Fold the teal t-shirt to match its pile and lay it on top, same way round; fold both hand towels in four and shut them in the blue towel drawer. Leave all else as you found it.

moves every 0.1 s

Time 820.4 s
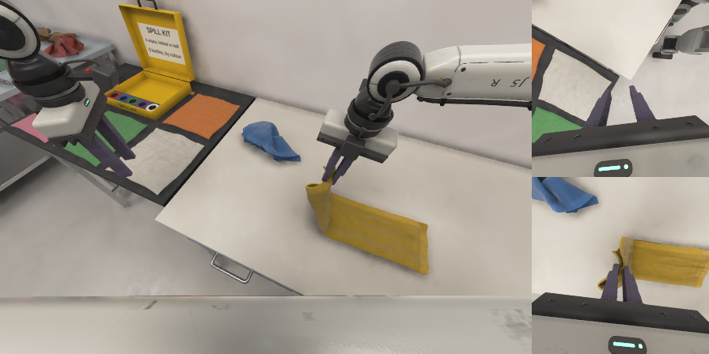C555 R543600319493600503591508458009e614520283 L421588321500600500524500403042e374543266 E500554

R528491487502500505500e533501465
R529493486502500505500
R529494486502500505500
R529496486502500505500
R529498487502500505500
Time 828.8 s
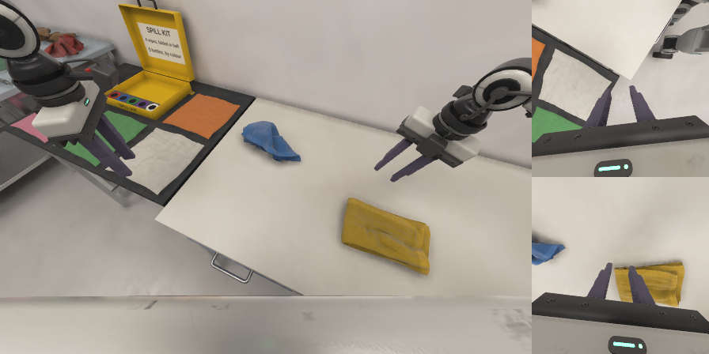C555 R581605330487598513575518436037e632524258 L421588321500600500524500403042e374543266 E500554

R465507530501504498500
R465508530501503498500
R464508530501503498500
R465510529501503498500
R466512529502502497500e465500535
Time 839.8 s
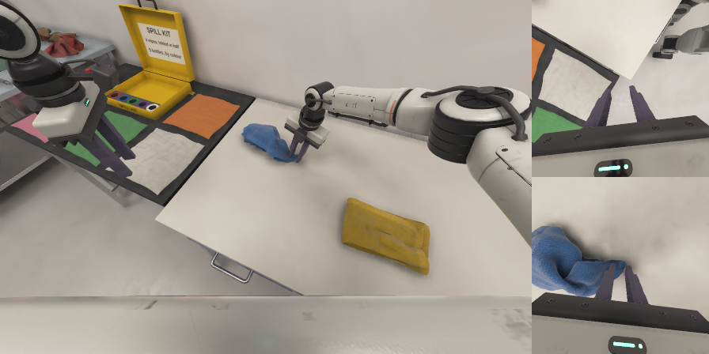C555 R528637369488599509577515438022e573544303 L421588321500600500524500403042e374543266 E500554

hold
hold
R499502501500500500493
R498502502
R499502501500500500500
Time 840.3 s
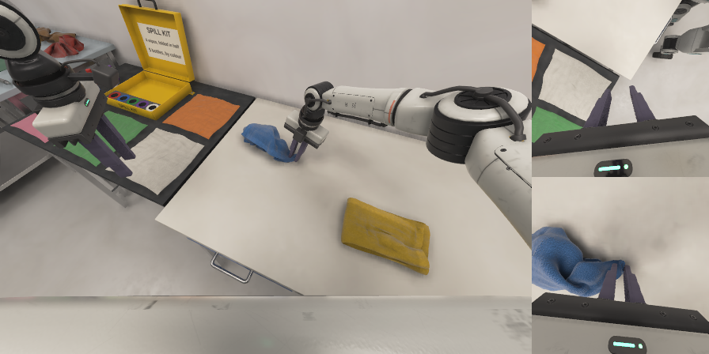C555 R528637370488599509577515438015e573544303 L421588321500600500524500403042e374543266 E500554

hold
R500502500
hold
R500502500500500500492
R499502501500500500492
R498501502500500500492
R498501501
R499501500500500500493
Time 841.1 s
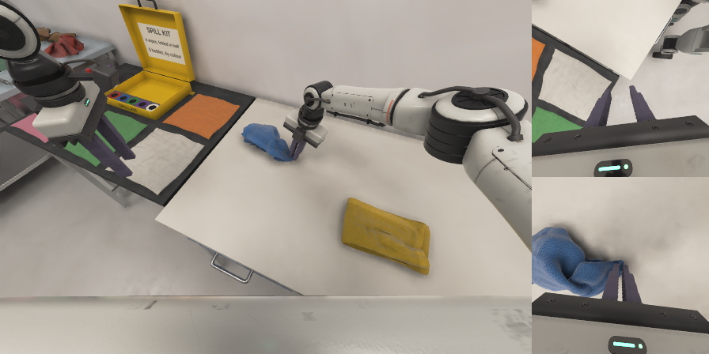C555 R527637371488599510577516438008e572544303 L421588321500600500524500403042e374543266 E500554

hold
hold
hold
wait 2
R497483498501500501500
R495465496502500503500
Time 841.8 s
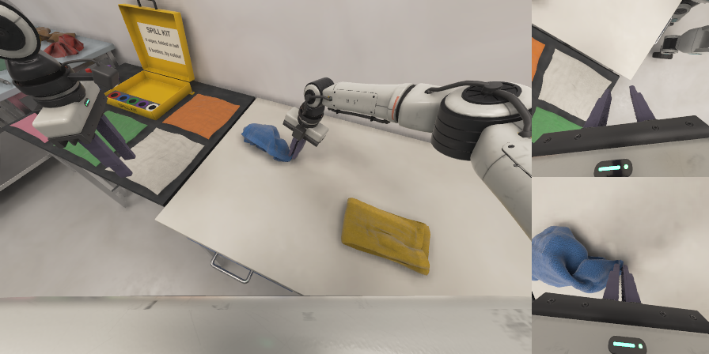C555 R526632370487598511577517438006e574542303 L421588321500600500524500403042e374543266 E500554

R494455496503500504500
R494456496503500504500
R493456496503500504500e517472495
R493456495503500504500
R494456495504500504500
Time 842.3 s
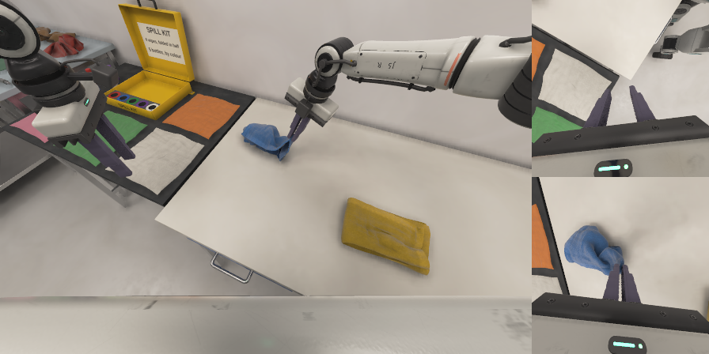C555 R523607368479596518575527440006e584527301 L421588321500600500524500403042e374543266 E500554

R493457494504500505500
R493457493504500505500
R494456493504500505500
R494456493505500505500
R494457492505500505500e514479488
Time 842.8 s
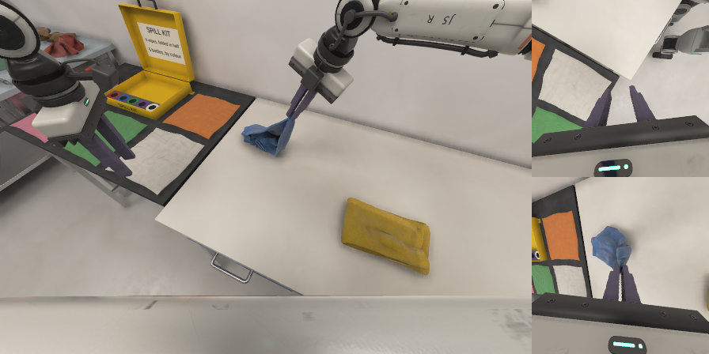C555 R519583364471592527572539443006e593516296 L421588321500600500524500403042e374543266 E500554

R494457491505500505500
R495457491505500505500
R496457490505500505500
R497458490505500505490
R498458488506500505500
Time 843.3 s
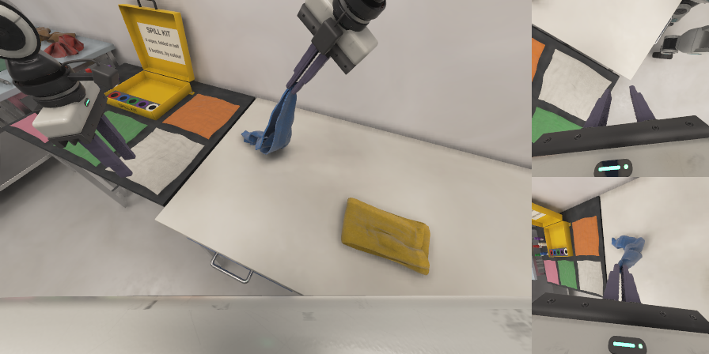C555 R517560359463586536568551447005e600507289 L421588321500600500524500403042e374543266 E500554

R499458487506500505500
R500458485506500505500e514486483
R501458484506500505500e514486481
R502458483506500505500
R503458483506500505500
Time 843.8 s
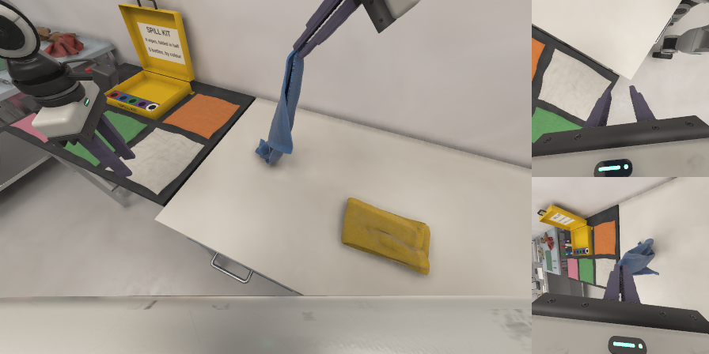C555 R518536350456577546562563454005e608500279 L421588321500600500524500403042e374543266 E500554

R503458484506500505500
R503458485507500505500
R503458486508501506500
R503457486508501506500e510493483
R502456487508500506500e509492483
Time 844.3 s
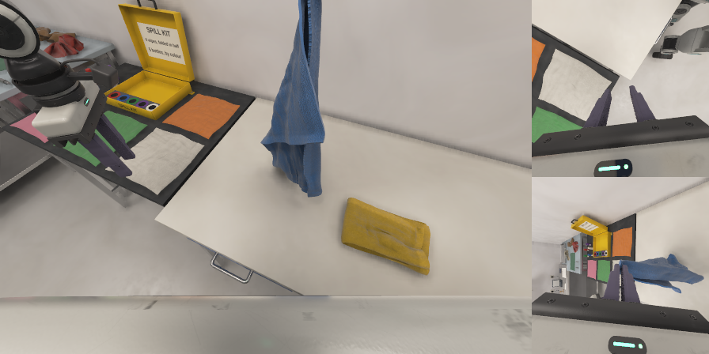C555 R519513342449565556555575462005e614497270 L421588321500600500524500403042e374543266 E500554

R502456487508500506500
R503457487509500506500
R504460488508500506500
R502474492505500504500
hold
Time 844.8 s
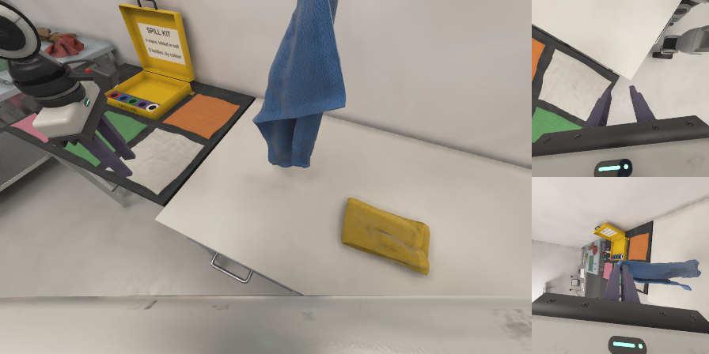C555 R521495336444553564548583472005e618495264 L421588321500600500524500403042e374543266 E500554

hold
hold
hold
hold
hold
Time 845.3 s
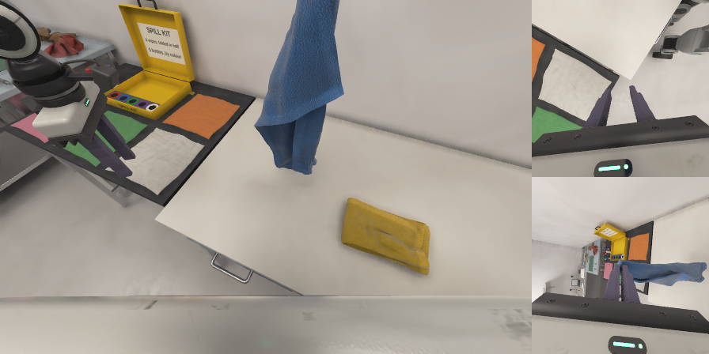C555 R521495336444553564548583472005e618495264 L421588321500600500524500403042e374543266 E500554

hold
hold
hold
hold
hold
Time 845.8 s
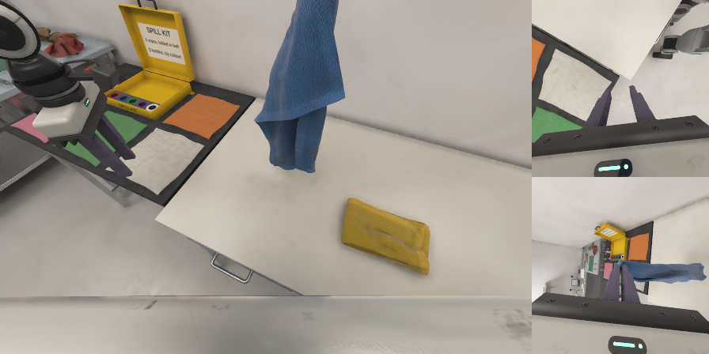C555 R521495336444553564548583472005e618495264 L421588321500600500524500403042e374543266 E500554

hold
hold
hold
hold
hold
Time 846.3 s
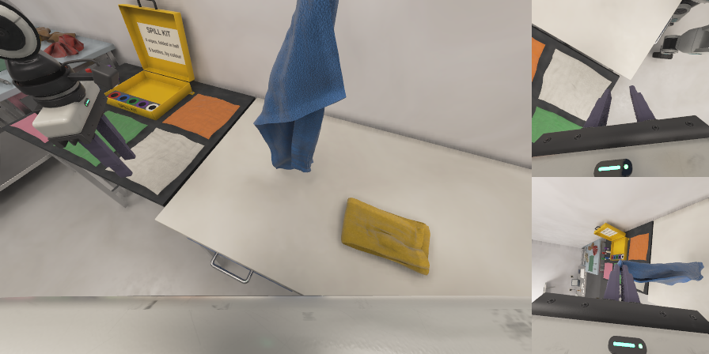C555 R521495336444553564548583472005e618495264 L421588321500600500524500403042e374543266 E500554

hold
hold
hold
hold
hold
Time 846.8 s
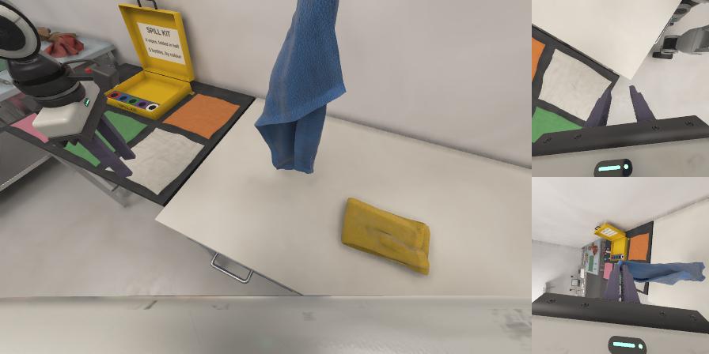C555 R521495336444553564548583472005e618495264 L421588321500600500524500403042e374543266 E500554

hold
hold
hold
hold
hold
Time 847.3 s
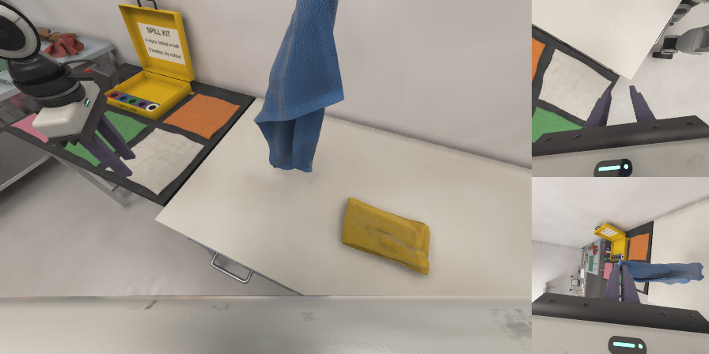C555 R521495336444553564548583472005e618495264 L421588321500600500524500403042e374543266 E500554

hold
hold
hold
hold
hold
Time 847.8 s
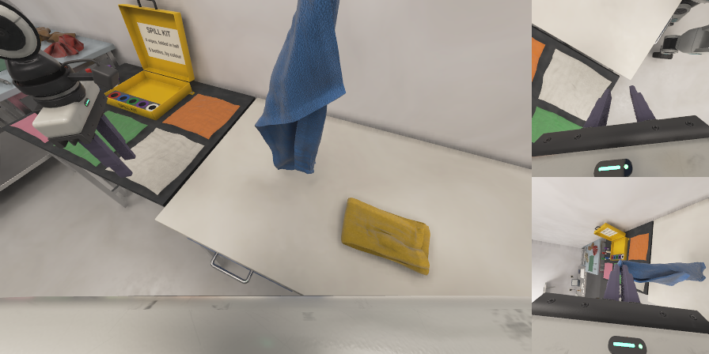C555 R521495336444553564548583472005e618495264 L421588321500600500524500403042e374543266 E500554

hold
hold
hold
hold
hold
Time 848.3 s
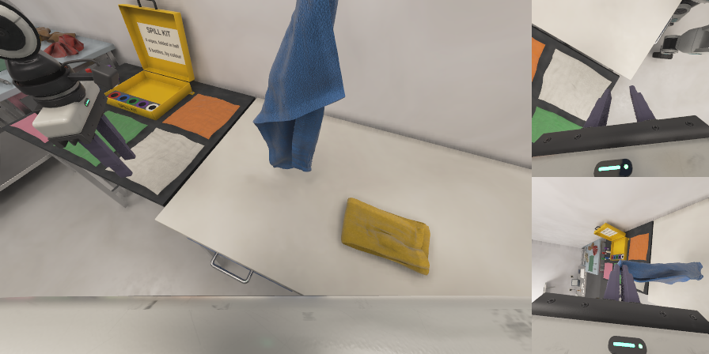C555 R521495336444553564548583472005e618495264 L421588321500600500524500403042e374543266 E500554

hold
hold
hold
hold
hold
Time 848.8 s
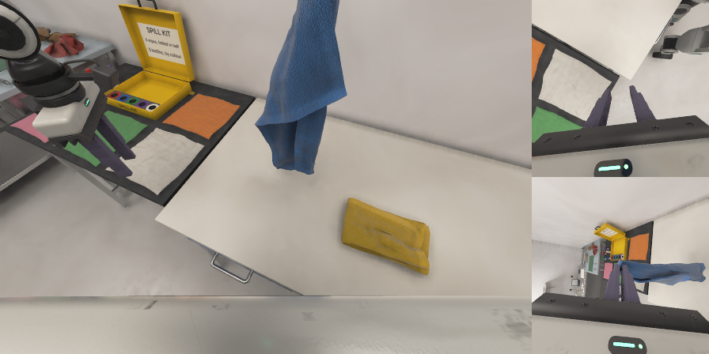C555 R521495336444553564548583472005e618495264 L421588321500600500524500403042e374543266 E500554

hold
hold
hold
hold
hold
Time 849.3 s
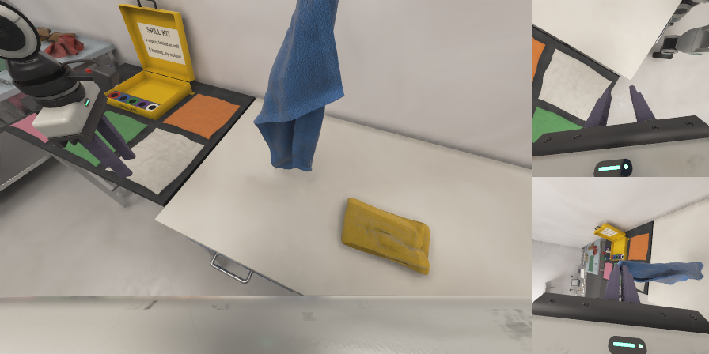C555 R521495336444553564548583472005e618495264 L421588321500600500524500403042e374543266 E500554

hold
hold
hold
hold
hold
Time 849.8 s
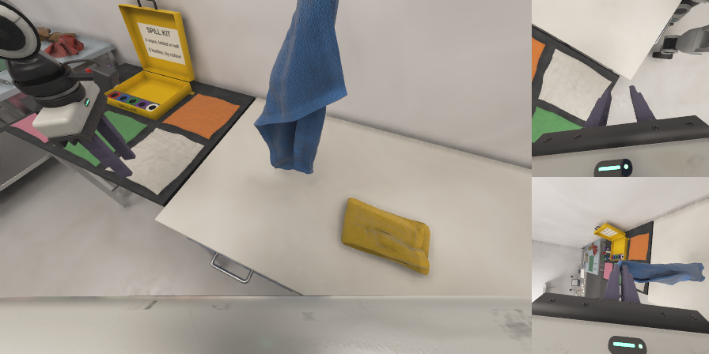C555 R521495336444553564548583472005e618495264 L421588321500600500524500403042e374543266 E500554

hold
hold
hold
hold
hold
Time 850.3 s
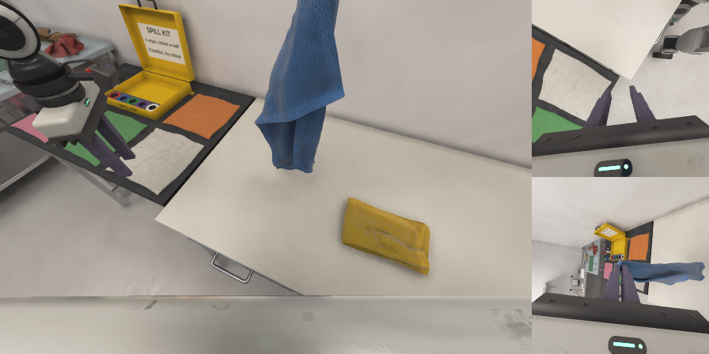C555 R521495336444553564548583472005e618495264 L421588321500600500524500403042e374543266 E500554

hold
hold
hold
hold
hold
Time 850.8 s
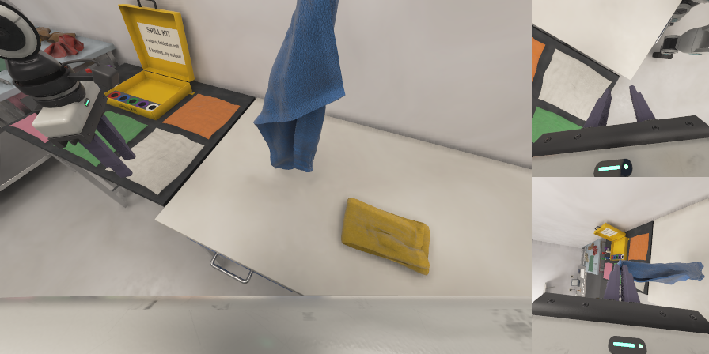C555 R521495336444553564548583472005e618495264 L421588321500600500524500403042e374543266 E500554

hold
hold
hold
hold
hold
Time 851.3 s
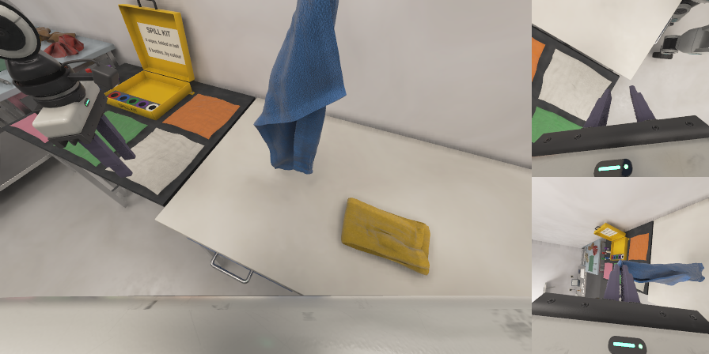C555 R521495336444553564548583472005e618495264 L421588321500600500524500403042e374543266 E500554

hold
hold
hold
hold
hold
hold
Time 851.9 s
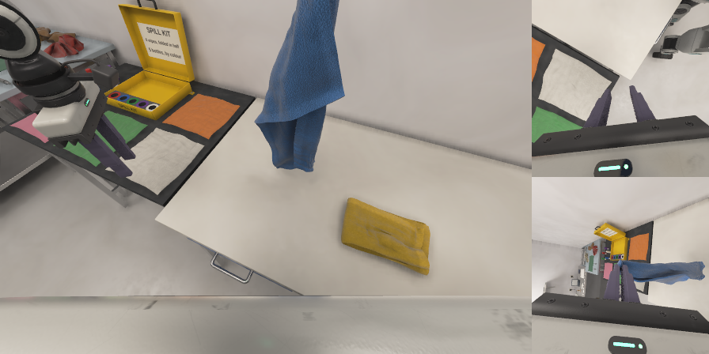C555 R521495336444553564548583472005e618495264 L421588321500600500524500403042e374543266 E500554

L500500499497493499494
L501500498495485499500e501493503
L502500499494482499500
R500500500 L502500499494482499500e502492505
L503501498493483498500
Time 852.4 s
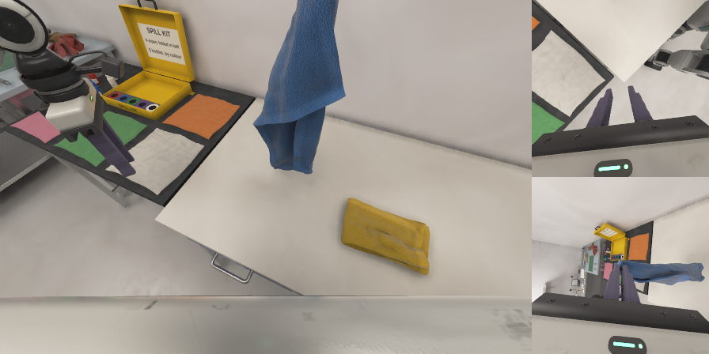C555 R521495336444553564548583472005e618495264 L422588320503600491550491414036e375540268 E500554

L503499498494482498500
L503500498494482499500e502499503
L503501498494483499500
L505500498494483498500
L505500499494482498500
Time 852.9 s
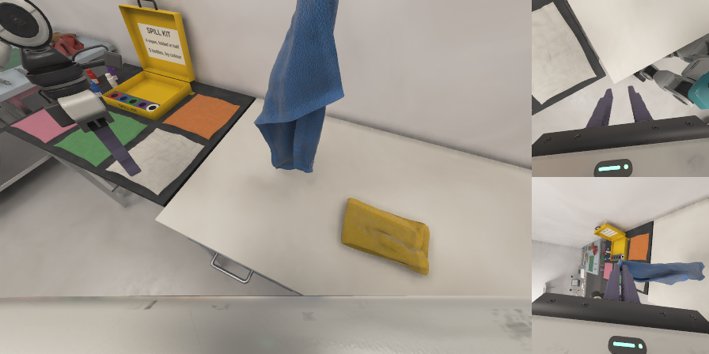C555 R521495336444553564548583472005e618495264 L424588319511598482575480437036e377540270 E500554

L505500499493482499500
L506501499493483499500
L506501499494483499500
L506500499494483498500
L507500499494482498500
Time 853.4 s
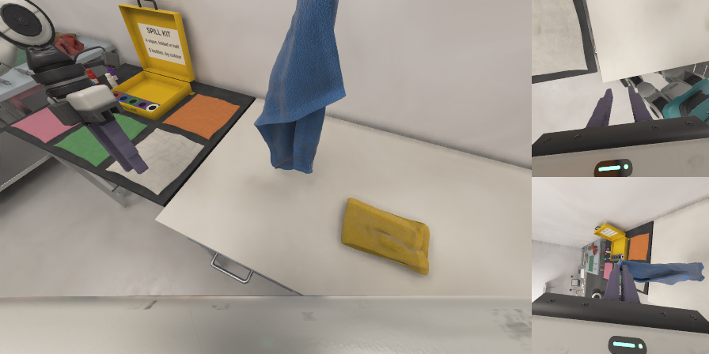C555 R521495336444553564548583472005e618495264 L427588318521594475590471468036e378541272 E500554

L508501500494482499500
L508501500494483499500e499498499
L508500500494483498500
L508500500494482498500
L508501500494482499500
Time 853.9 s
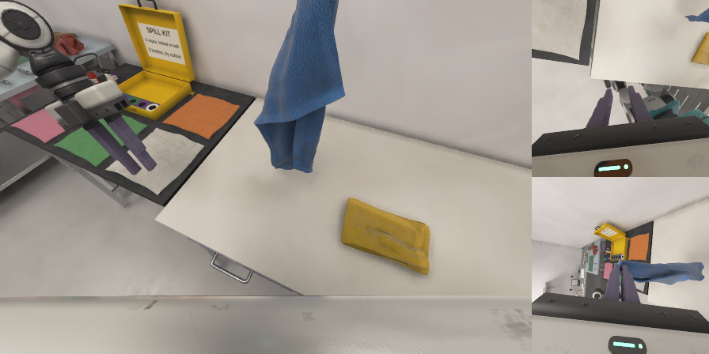C555 R521495336444553564548583472005e618495264 L432588318532591473595467503036e377541271 E500554

L509501500494483499500
R500500500 L509501500494483498500
L509501500494482498500
L510501501494482498500
L510501501494483498500
